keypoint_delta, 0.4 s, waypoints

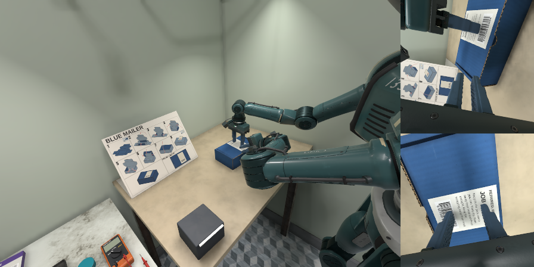R 163 525 874, -1 100 4, -62 -4 79, 46. L 163 487 739, -53 50 68, 31 87 -39, 14. Base. Camera 615, -4 46 89, 100 10 0

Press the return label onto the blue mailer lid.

R501509499500499500500500500 L440465448507515490504518494 B500500500
